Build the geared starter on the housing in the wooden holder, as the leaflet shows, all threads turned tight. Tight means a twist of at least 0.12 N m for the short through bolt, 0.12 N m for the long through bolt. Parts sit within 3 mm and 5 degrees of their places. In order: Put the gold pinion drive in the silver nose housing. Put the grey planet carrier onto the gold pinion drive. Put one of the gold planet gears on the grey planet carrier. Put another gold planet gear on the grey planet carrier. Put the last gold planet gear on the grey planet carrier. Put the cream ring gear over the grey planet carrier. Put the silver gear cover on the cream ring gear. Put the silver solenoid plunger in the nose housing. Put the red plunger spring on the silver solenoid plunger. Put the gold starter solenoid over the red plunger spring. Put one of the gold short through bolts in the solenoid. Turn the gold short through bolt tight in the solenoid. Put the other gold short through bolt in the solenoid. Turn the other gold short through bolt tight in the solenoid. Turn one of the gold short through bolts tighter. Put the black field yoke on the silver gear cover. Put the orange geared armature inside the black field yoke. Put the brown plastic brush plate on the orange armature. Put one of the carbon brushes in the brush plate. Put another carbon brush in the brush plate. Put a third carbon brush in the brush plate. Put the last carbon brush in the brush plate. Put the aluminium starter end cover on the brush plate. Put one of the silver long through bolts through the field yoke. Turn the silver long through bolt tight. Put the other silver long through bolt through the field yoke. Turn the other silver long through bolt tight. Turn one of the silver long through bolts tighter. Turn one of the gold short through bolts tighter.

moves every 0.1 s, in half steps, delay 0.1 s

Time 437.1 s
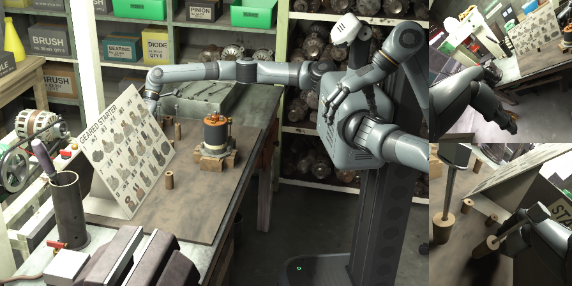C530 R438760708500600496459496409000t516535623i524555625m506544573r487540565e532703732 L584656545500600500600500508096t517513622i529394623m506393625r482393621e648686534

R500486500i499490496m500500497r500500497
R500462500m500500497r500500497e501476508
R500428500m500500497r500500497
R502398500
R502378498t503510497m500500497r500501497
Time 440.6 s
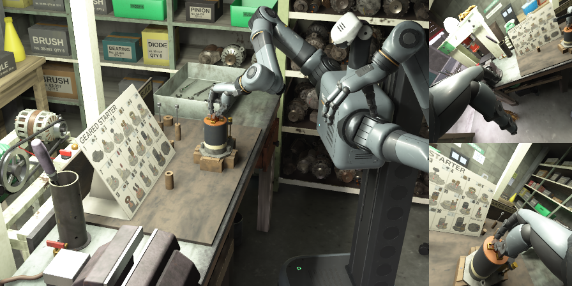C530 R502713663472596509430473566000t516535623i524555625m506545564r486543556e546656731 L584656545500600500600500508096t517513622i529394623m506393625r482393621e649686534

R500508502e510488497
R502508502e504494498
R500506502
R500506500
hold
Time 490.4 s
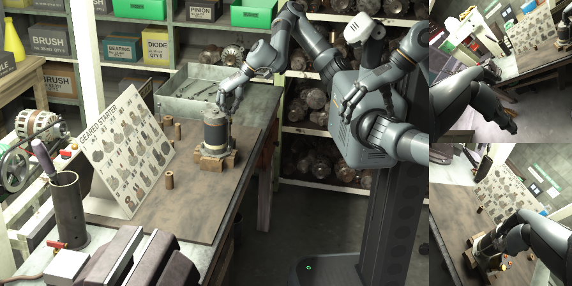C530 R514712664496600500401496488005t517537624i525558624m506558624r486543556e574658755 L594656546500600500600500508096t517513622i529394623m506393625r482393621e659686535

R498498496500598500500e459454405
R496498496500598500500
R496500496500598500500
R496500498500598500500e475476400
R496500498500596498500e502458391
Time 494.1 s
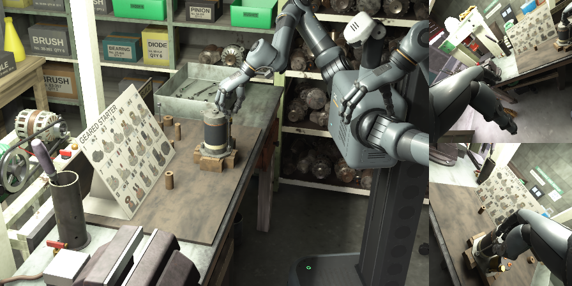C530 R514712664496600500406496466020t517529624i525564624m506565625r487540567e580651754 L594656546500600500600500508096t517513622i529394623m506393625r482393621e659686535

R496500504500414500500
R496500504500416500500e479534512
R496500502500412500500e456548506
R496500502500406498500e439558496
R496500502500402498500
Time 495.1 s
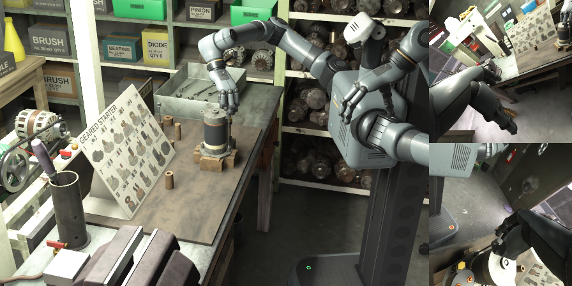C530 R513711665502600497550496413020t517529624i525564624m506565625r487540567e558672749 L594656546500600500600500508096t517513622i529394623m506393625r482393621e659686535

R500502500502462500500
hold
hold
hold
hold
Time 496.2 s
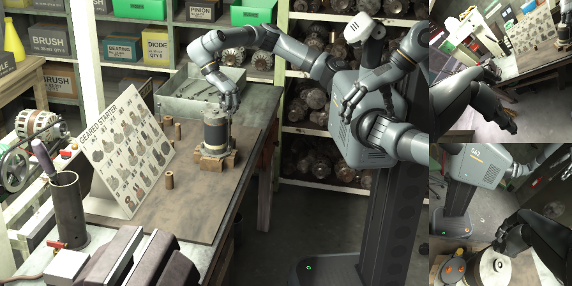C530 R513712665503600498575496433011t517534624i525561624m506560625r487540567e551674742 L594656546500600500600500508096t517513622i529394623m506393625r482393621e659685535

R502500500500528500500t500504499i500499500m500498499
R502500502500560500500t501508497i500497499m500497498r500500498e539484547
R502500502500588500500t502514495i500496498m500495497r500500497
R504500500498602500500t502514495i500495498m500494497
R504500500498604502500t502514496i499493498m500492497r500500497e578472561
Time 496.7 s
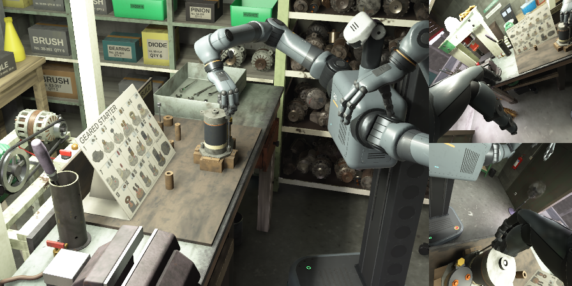C530 R513712665502600498542497409008t517536624i525560625m506559625r487540565e559671751 L594656546500600500600500508096t517513622i529394623m506393625r482393621e659686535

R504498498498600502500r500500497
R504498498498596500500t502513496e565470532
R504500498498590500500r500500497
R502500496500588502500
R502500496500588502500
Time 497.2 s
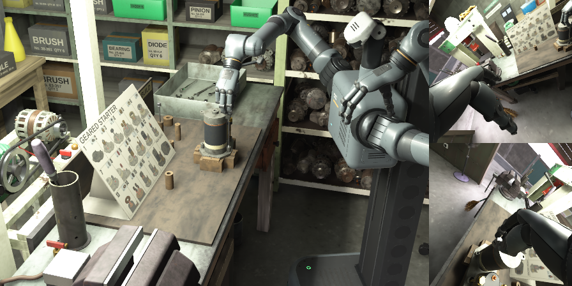C530 R514712665499600497455497411006t516537624i525559625m506558625r487540561e576664762 L594656546500600500600500508096t517513622i529394623m506393625r482393621e659686535

R502500496498590502500r500501498e500476484
R499500494500596500500
R499500494500602500500
R497500494500604502500t504513496r500501498
R495500494500604502500e455448410
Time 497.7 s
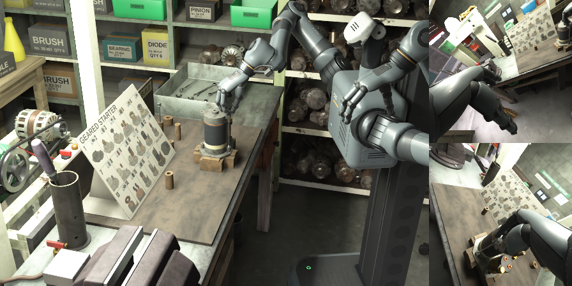C530 R514712664497600499403497477006t515537624i525559624m506558625r487541558e574657756 L594655546500600500600500508096t517513622i529394623m506393625r482393621e659685535

R495500494502606500500
R496500496502606500500e465450385
R496500496502606500500
R496500496502606500500e476474390
R496502498502600498500e494470390
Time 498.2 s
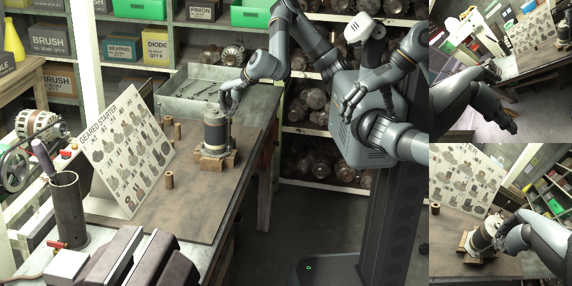C530 R514712664497600502426496567006t516537624i525558624m506558625r487542556e564646730 L594656546500600500600500508096t517513622i529394623m506393625r482393621e659685535

R496500498502578500500e513466404
R498500498502550500500e520474430
R498500498502526500500
hold
hold
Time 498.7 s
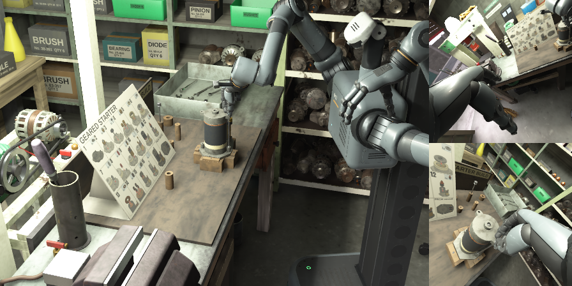C530 R513712664499600505478495597005t517537624i525558624m506558625r487542556e566639710 L595656546500600500600500508096t517513622i529394623m506393625r482393621e659686535

hold
Rt502509497i500497499m500495498r500501500
Rt501503499i500499499m500499499r500501500
Rt500499500i500501500m500501500r500499500
Rt500499500i500501500m500501500r500499500
Rt500498500i500502500m500502500
Rt500498500i500503500m500502500
Rt500493500i501506500m500506500r500500502
Rt500494499m500505499r500499505
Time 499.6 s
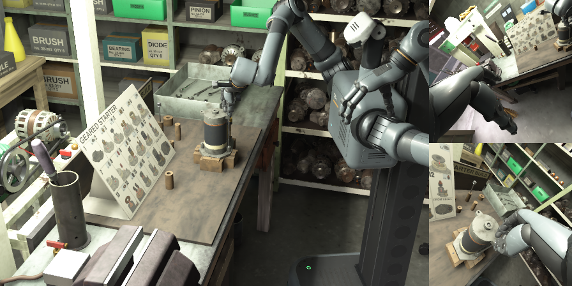C530 R513712664499600505479495598012t516534624i525562624m506562625r487542556e566639710 L594656546500600500600500508096t517513622i529394623m506393625r482393621e659686535

Ri500502500r500499507
Rt501499500m500500499r500498506
Rm500499500r500500505
hold
R500500500500496500500r500500502
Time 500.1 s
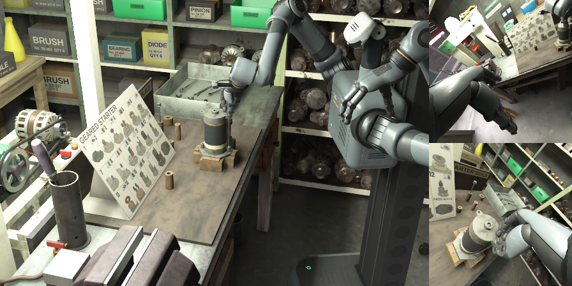C530 R513712664499600505478495597020t517529624i525565624m506565624r487540565e566639710 L594656546500600500600500508096t517513622i529394623m506393625r482393621e659686535

R500500500500486500500
R502498502498470500500r500500501
R502498502498438500500e519490550
R502498502500410500500
R504500504500398500500
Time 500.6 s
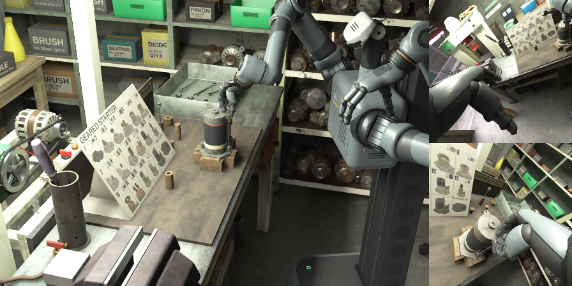C530 R513712664498600504447495585020t517529624i525565624m506565624r487540567e568638715 L594656546500600500600500508096t517513622i529394623m506393625r482393621e659685535

R504500502500396500500e528520608
R502500504500396500500
R502500504500394500500
R502500504500394500500e534554605
R501500506498396500500
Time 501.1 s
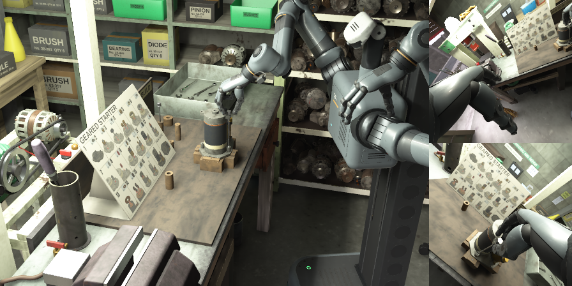C530 R514712664496600502400496504020t517529624i525565624m506565624r487540567e575645743 L594656546500600500600500508096t517513622i529394623m506393625r482393621e659686535

R501500506498402500500
R498500504500408500500
R496500502500412500500e510524525
R496500502498416498500e493526515
R496500504500416498500e469540509
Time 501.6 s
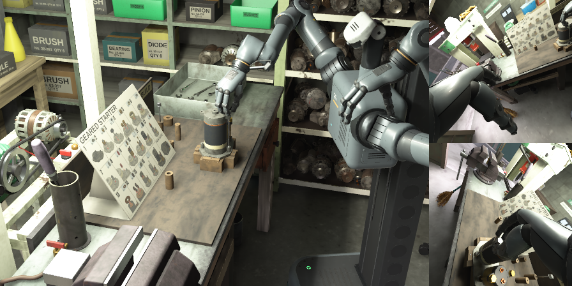C530 R514712664497600498433497425020t517529624i525565624m506565624r487540567e581657759 L594656546500600500600500508096t517513622i529394623m506393625r482393621e659686535

R496500504500410500500e448554503
R496500502500404500500e435554488
R498500502500398498500
R498500500502396498500
R498500498502394498500
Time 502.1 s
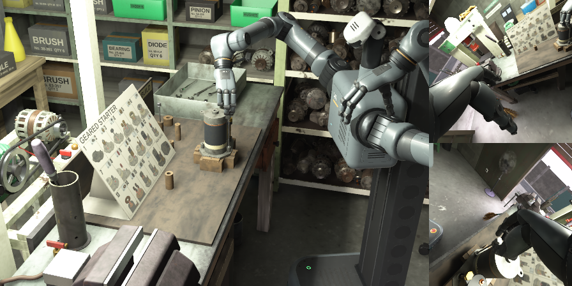C530 R514712665500600496513496401020t517529624i525565624m506565624r487540567e568668758 L594656546500600500600500508096t517513622i529394623m506393625r482393621e659685535

R498502498502400498500e427522425
R498502500502420498500
R500502502502448500500
R500502502502474500500
R500500502
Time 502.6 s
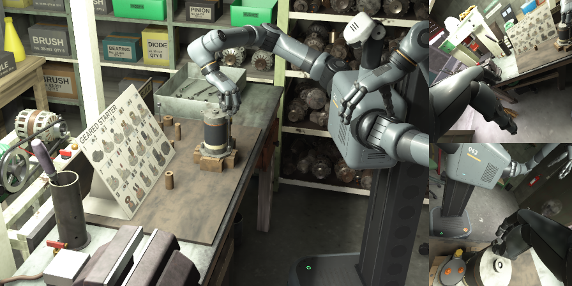C530 R513712665503600497574496433020t517529624i525565624m506565624r487540567e552674743 L594656546500600500600500508096t517513622i529394623m506393625r482393621e659686535

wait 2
Rt500501500i500501500
Rt500506500i500496500m500496500
hold
R500500502t500505500m500495500
R500500502500502500500t500505500i500496500m500495500
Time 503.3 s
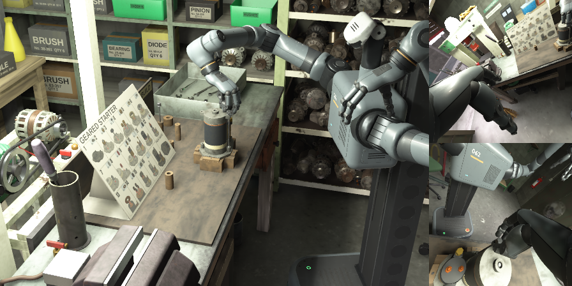C530 R513712665503600498575496434013t517533624i525562624m506562624r487540567e551674741 L594656546500600500600500508096t517513622i529394623m506393625r482393621e659686535

R500500500500512500500t500505500i500501500m500495500
R500500500500528500500t500501500i500499500m500499500
R502500502500558500500t500506498i500497499m500499499r500500499e539484547
R504500502500588500500t501511496i500494499m500497498r500500497
R506500499498602502500t501510496
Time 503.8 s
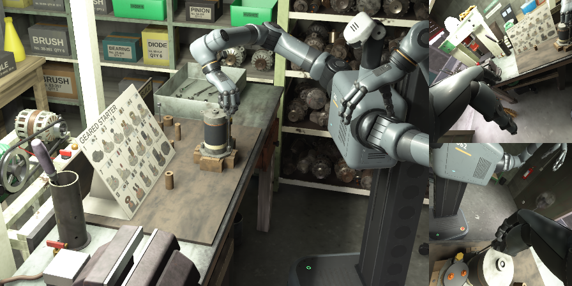C530 R513712665503600498558497418009t517535624i525561625m506560625r487540567e555673747 L594656546500600500600500508096t517513622i529394623m506393625r482393621e659686535

R506498499498604502500t502510496i500495498m500495497r500500497e578472561
R504498498498600500500t502511496i500495498r500500497
R504500498498594500500t503512496i500494498m500494497r500500497e563470532
R504498498498592502500r500500497
R504498498498588502500m500495498r500500497
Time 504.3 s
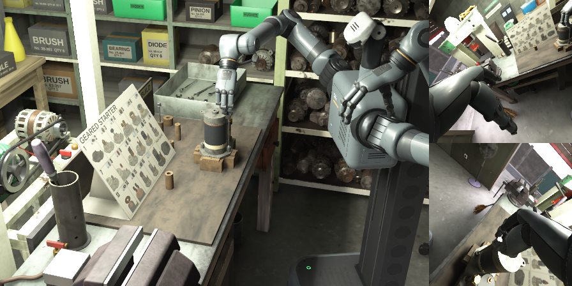C530 R514712665499600497470497405007t516536623i525560624m506559624r487540562e574666761 L594656546500600500600500508096t517513622i529394623m506393625r482393621e659685535

R502498496498590502500
R501500494500592500500r500501497e496476482
R499498494500596500500
R499498494500600502500
R497498494500604502500r500501499e457454428
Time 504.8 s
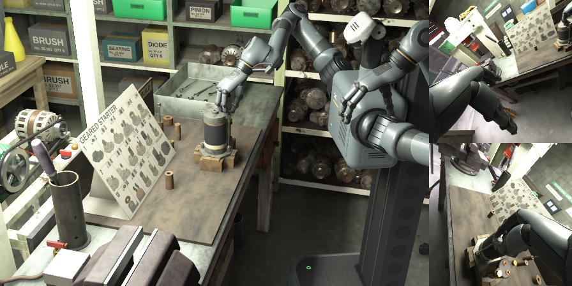C530 R514712665497600499409497459007t517536623i525560624m506559624r487541557e576660759 L594655546500600500600500508096t517513622i529394623m506393625r482393621e659686535

R495500494502604502500
R495498494502604500500
R495500494502606500500e465450387
R494500497502606500500
R494500497502606500500e479468387
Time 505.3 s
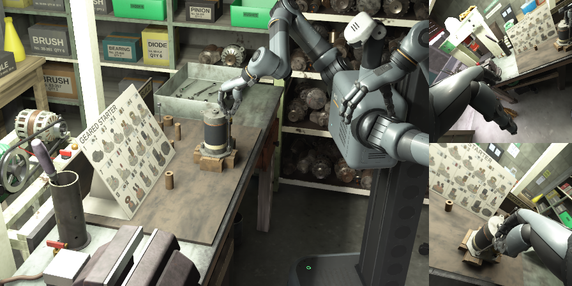C530 R514712664497600502414497551007t516536623i525559624m506559624r487542557e565648736 L594655546500600500600500508096t517513622i529394623m506393625r482393621e659686535

R494500499502600500500e501462385
R496500498502578500500e519460400
R498500498502552500500e521470426
R498498500502526498500
hold
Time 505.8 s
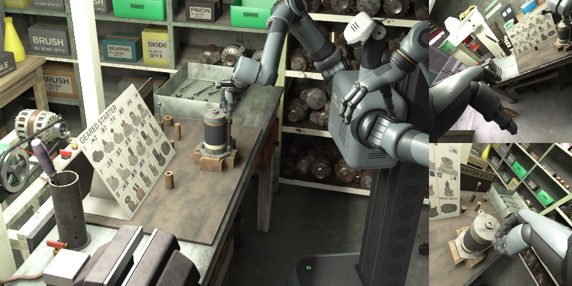C530 R513712664499600505475495597006t517537623i525558624m506560624r486542557e566639711 L594656546500600500600500508096t517513622i529394623m506393625r482393621e659685535

R500500500
R500500500500500500500
hold
Rt502508498i500498499m500495498
Rt501502500i500499500m500499500
Rt500499500i500501500m500501500
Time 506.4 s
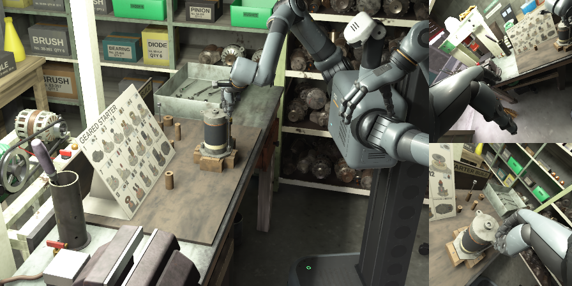C530 R513712664499600505478495598007t517537623i525559624m506560624r486542557e566639709 L594656546500600500600500508096t517513622i529394623m506393625r482393621e659685535

Rt500499500i500501500m500502500
Rt500498500i500502500m500502500
Rt500498500i500503500m500502500
Rt500497500i500504500m500503500
Ri500502500
Rt500497500i500501500m500501500r500499504
Rt500497500i500501500r500498506
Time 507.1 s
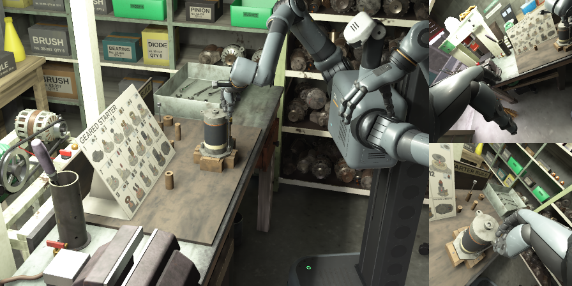C530 R513712664500600505478495597016t517532624i525563624m506565624r487542557e566639709 L594656546500600500600500508096t517513622i529394623m506393625r482393621e659686535

Rr500498508
hold
R500500500500498500500t500499500r500500504
R500498500500486500500
R500498500500470500500
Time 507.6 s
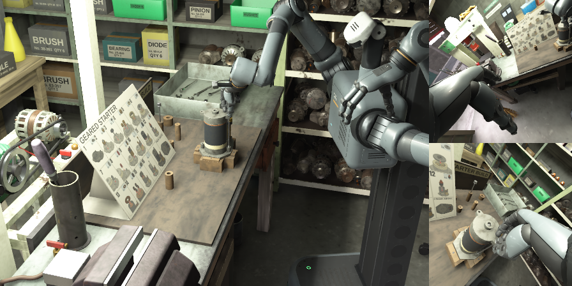C530 R513712664500600505477495597019t517529624i525564624m506564624r487540566e566639709 L594656546500600500600500508096t517513622i529394623m506393625r482393621e659686535

R502498502500438500500r500500501e521490548
R504500502500410500500
R506498501500398500500
R504498502498396500500e528520610
R502500504498394500500
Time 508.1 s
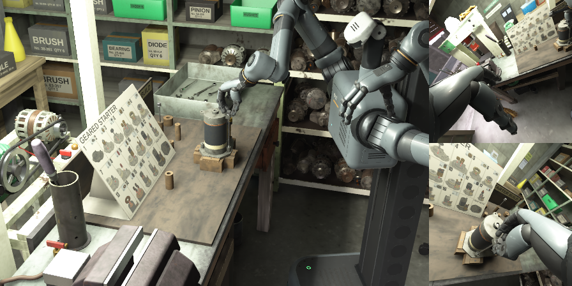C530 R514712664497600504419495559019t517529624i525564624m506564624r487540567e571638725 L594656546500600500600500508096t517513622i529394623m506393625r482393621e659686535

R502500504500394500500e531546616
R502500504500394500500
R500500504498396500500
R501500506498402500500e529550570
R499500506498408500500
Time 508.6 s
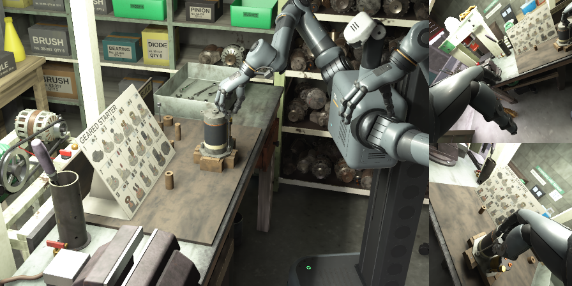C530 R514712664496600500406497466019t517529624i525564624m506564624r487540567e578651753 L594656546500600500600500508096t517513622i529394623m506393625r482393621e659686535

R498500504498412500500
R496500502500416500500
R494498503500414500500e469540507
R496500502500410498500e446558501
R496502504500406498500e433558488
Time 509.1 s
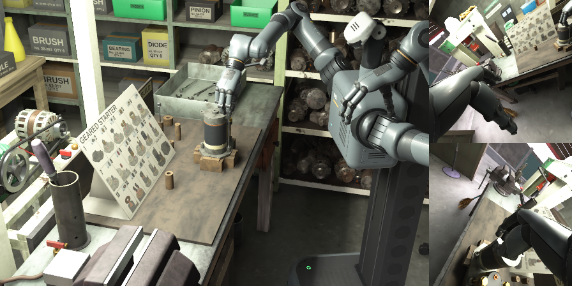C530 R514712665498600497460496408019t517529624i525564624m506564624r487540567e578660760 L594656546500600500600500508096t517513622i529394623m506393625r482393621e659686535

R496500502500400498500
R498498500502396498500
R498500498502394498500e421526433
R498502498502398498500
R498502500502422498500
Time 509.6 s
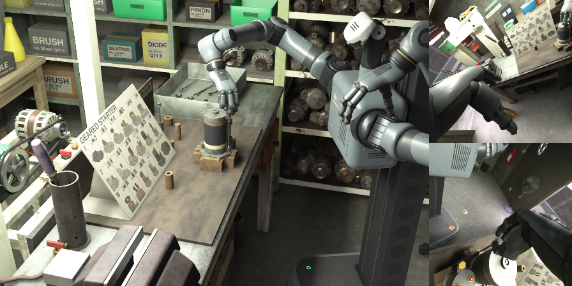C530 R513712665502600497550496413019t517529624i525564624m506564624r487540567e560671751 L594656546500600500600500508096t517513622i529394623m506393625r482393621e659686535

R498500500502450500500
R500500502502474500500e484502475
hold
hold
hold
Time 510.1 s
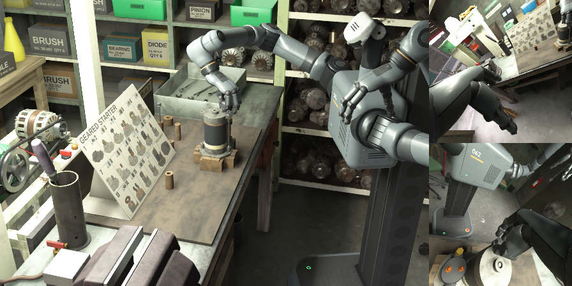C530 R513712665503600498575496434019t517529624i525564624m506564624r487540567e551674741 L594656546500600500600500508096t517513622i529394623m506393625r482393621e659685535

Rt500503500i500498500m500497500
Rt500505500i500497500m500495500
R502500500i500497500m500495500
R502500500500502500500t500505500i500496500m500495500
R500500502500512500500t500504500i500496500m500497500
R500500502500528500500t501500500i500496500m500501500
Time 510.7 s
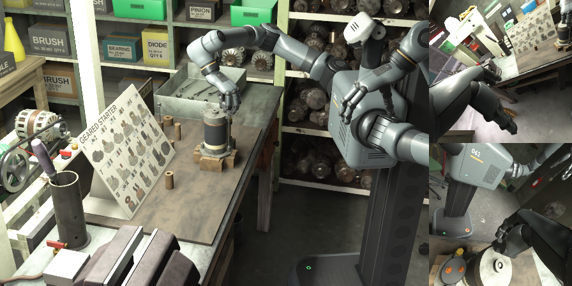C530 R513712665503600498575496433011t517534624i525561624m506560625r487540567e552674742 L594656546500600500600500508096t517513622i529394623m506393625r482393621e659686535

R502500502500558500500t501504499i500499500m500498499r500500499e539484547
R502500502500588500500t501509497i500497499m500495498r500500497
R502500502498602502500t501512496i500496498m500494497
R504500500498604502500t501512496i500495498m500493497r500500497e578474561
R504498500498600502500r500500497
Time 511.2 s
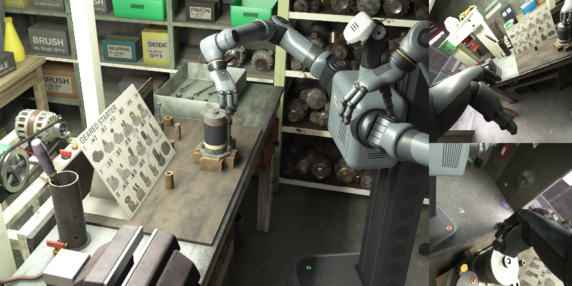C530 R514712665501600497524497403008t517536623i525560625m506559625r487540564e563670754 L594656546500600500600500508096t517513622i529394623m506393625r482393621e659686535

R502498498498596502500r500500497e565470532
R502498498498590500500r500500497
R502498498498588500500r500500497
R502500498498590502500
R500500496500592502500r500501498e499476484
